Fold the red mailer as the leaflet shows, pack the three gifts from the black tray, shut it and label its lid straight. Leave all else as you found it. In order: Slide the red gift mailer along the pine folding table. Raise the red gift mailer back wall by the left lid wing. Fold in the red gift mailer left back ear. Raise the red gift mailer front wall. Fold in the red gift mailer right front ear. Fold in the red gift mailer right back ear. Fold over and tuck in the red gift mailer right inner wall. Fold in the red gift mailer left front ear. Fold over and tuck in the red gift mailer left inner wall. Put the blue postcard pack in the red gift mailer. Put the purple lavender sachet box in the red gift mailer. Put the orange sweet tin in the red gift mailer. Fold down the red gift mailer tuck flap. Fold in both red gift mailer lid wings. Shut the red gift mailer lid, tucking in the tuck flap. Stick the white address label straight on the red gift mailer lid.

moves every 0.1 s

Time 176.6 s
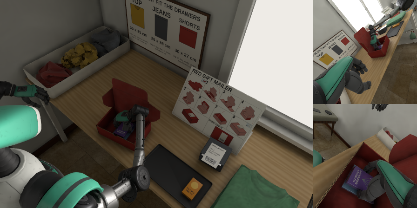C549 R460758433500600500412500547058t514509624i524581626m507582626r490543556l478542551e482713341 L359724445533594507408534482030t515476624i521431625m504431625r488430622l473428609e284650374

Rt500499500i500502500m500502500
Rt500496500i500505500m500505500r500499501l500499501
Ri500505500r500499502
Rt500498500r500498506l501498505
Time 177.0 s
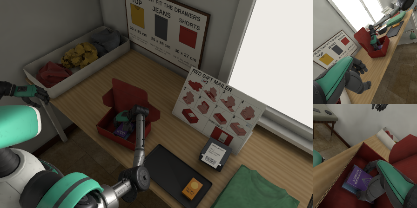C549 R460758433500600500412500548065t515506624i524586626m507586626r490542557l478541551e482713341 L359724445533594507408534482030t515476624i521431625m504431625r488430622l473428609e284650374

Rr500499504l501499504
R500496499t500498500i500503500m500504500r500499506l501499506
R501478500t500497500i500504500r500499505
R503459499r500498503l501499503
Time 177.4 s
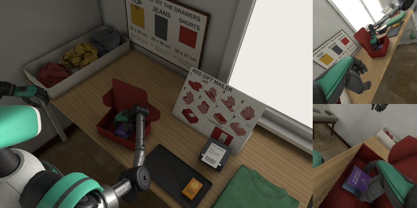C549 R460756432500600500412500548071t515504624i524590626m507590626r490541564l479539558e483712341 L359724445533594507408534482030t515476624i521431625m504431625r488430622l473428609e284650374

R511452495500501500500r500500502l500500502
R522460487r500500501l500500501
R536476481500502500500
R544491476500503500500
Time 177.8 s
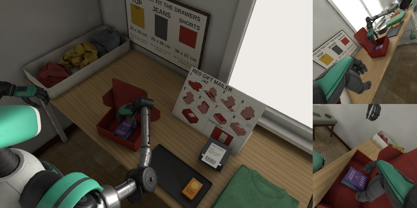C549 R468739428500600501413500549073t515502624i524591626m507591626r490540566l479539560e490709338 L359724445534594507408534482030t515476624i521431625m504431625r488430622l473428609e284650374

R548500473499503500500
R548501473499503500500
R547501474499503500500
R547500473500503500500
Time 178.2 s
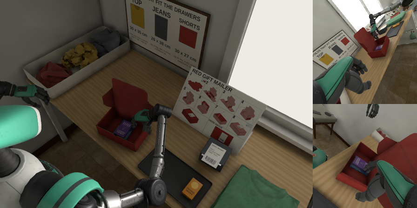C549 R488739417500600500415500553073t514502624i524591626m507591626r490540566l479539560e498710328 L359724445534594507408534482030t515476624i521431625m504431625r488430622l473428609e284650374

R547500472500503500500
R546500470
R542502465499503500500
R538502461499503500500
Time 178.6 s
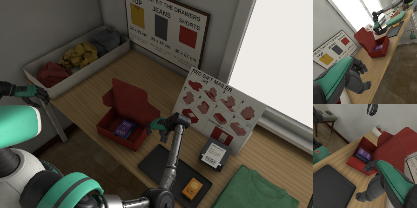C549 R506739405500600501417500556073t514502624i524591626m507591626r490540566l479539560e504708317 L359724445534594507408534482030t515476624i521431625m504431625r488430622l473428609e284650374

R534503457499503500500
R532502456500503500500
R531503455500503500500
R530503455500503500500
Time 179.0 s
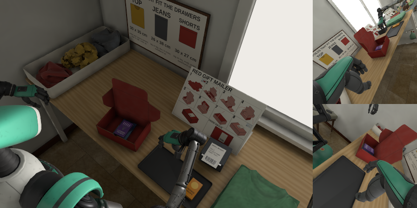C549 R520740387500600501420500560073t514502624i524591626m507591626r490540566l479539560e508707302 L359724444534594507408534482030t515476624i521431625m504431625r488430622l473428609e284650374

R530503454499503500500
R531503454499503500500e506488465
R531503455499503500500e505486467
R531503455499503500500
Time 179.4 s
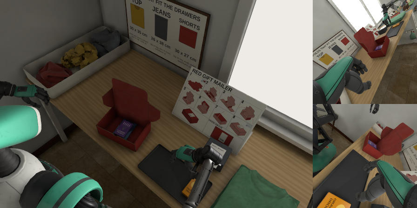C549 R533742369500600500422500563073t514502624i524591626m507591626r490540566l479539560e510703287 L359724444534594507408534482030t515476624i521431625m504431625r488430622l473428609e284650374

R530503454499503500500
R528503457500502500500
R518502472500501500500
hold
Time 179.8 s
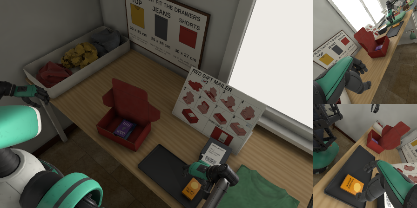C549 R544743353500600501424499565073t515502624i524591626m507591626r490540566l479539560e511699277 L359724444534594507408534482030t515476624i521431625m504431625r488430622l473428609e284650374

hold
hold
hold
R500518500
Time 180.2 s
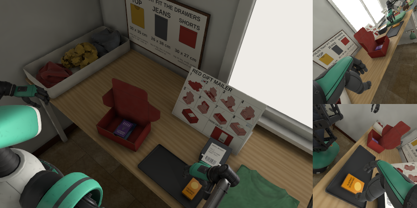C549 R544743353500600500424500565073t515502624i524591626m507591626r490540566l479539560e511699277 L359724445534594507408534482030t515476624i521431625m504431625r488430622l473428609e284650374

R500535501
R500539501
R500530502
R499524501
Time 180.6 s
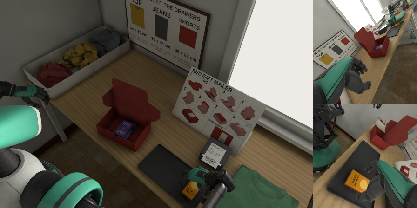C549 R544756354500600500424500565073t515502624i524591626m507591626r490540566l479539560e509704280 L359724445533594507408534482030t515476624i521431625m504431625r488430622l473428609e284650374

R499520500
R500512499
hold
R500501500m499501500
